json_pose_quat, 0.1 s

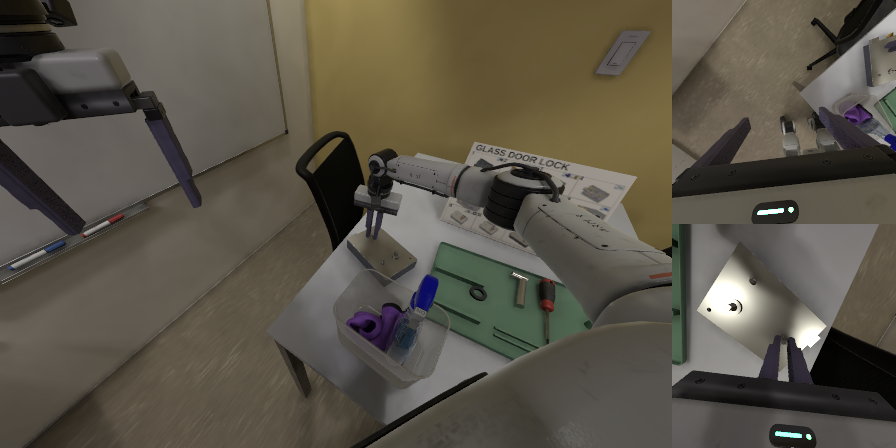R 585 -349 60, 0 0 -100, 72 69 0, 13. L 465 121 407, 0 0 -100, 0 -100 0, 128. Base. Head -23 43. Camera 146 -32 596, 67 -29 -68, -39 -92 0
{"right": {"position": [0.585, -0.349, 0.060], "rotation": [0.001, -0.393, -0.919, -0.001], "gripper": 0.013}, "left": {"position": [0.465, 0.121, 0.407], "rotation": [0.000, 1.000, 0.001, 0.000], "gripper": 0.128}, "base": [0.000, 0.000, 0.000], "head": [-0.401, 0.750]}

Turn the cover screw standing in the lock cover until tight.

{"right": {"rotation": [0.001, -0.170, -0.985, -0.003]}}
